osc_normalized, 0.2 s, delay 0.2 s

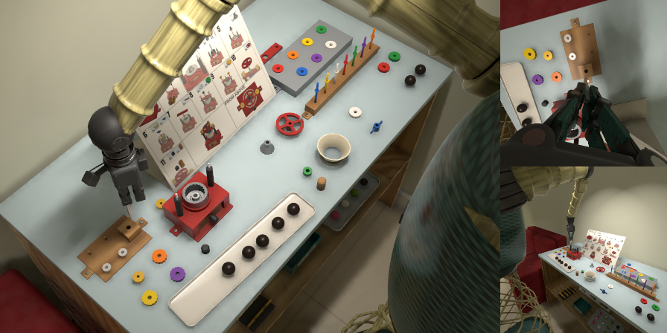R 751 151 963, 0 0 -100, 83 -56 0, 7. Base. Camera 146 552 2062, 33 -46 -83, -81 -58 0

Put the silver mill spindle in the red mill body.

[-0.128, -0.209, 0.137, 0.000, 0.000, 0.000, 1.00, 0.000, 0.000, 0.000]
